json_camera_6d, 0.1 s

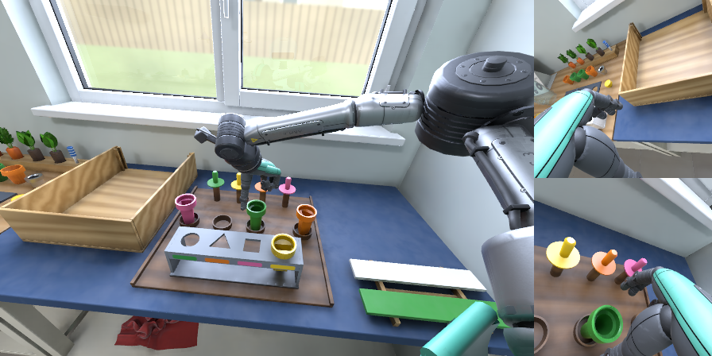R -28 45 531, -6 85 53, 56 -41 72, 90, tips 15 -6 124, 24 99 125, 7 99 125, -10 40 66, -21 39 59. L -485 48 232, -6 85 52, 42 50 -76, 96, tips 15 12 123, 21 -106 124, 4 -106 125, -13 -107 122, -28 -104 102. Base. Head -25 24. Camera 452, 6 -85 -52
{"right": {"position": [-0.028, 0.045, 0.531], "rotation": [-0.827, -0.337, 0.450, 0.559, -0.412, 0.719], "gripper": 0.090, "thumb": [0.015, -0.006, 0.124], "index": [0.024, 0.099, 0.125], "middle": [0.007, 0.099, 0.125], "ring": [-0.010, 0.040, 0.066], "little": [-0.021, 0.039, 0.059]}, "left": {"position": [-0.485, 0.048, 0.232], "rotation": [0.903, -0.177, 0.391, 0.425, 0.497, -0.757], "gripper": 0.096, "thumb": [0.015, 0.012, 0.123], "index": [0.021, -0.106, 0.124], "middle": [0.004, -0.106, 0.125], "ring": [-0.013, -0.107, 0.122], "little": [-0.028, -0.104, 0.102]}, "base": [0.000, 0.000, 0.000], "head": [-0.443, 0.423]}

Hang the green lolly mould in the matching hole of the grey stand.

{"right": {"position": [-0.027, 0.046, 0.532], "rotation": [-0.827, -0.336, 0.451, 0.559, -0.411, 0.720], "gripper": 0.088, "thumb": [0.015, -0.004, 0.124], "index": [0.024, 0.097, 0.125], "middle": [0.007, 0.097, 0.125], "ring": [-0.010, 0.040, 0.066], "little": [-0.021, 0.040, 0.058]}, "left": {"position": [-0.485, 0.048, 0.232], "rotation": [0.903, -0.177, 0.391, 0.425, 0.497, -0.757], "gripper": 0.096, "thumb": [0.015, 0.012, 0.123], "index": [0.021, -0.106, 0.124], "middle": [0.004, -0.106, 0.125], "ring": [-0.013, -0.107, 0.122], "little": [-0.028, -0.104, 0.102]}, "base": [0.000, 0.000, 0.000], "head": [-0.441, 0.424]}
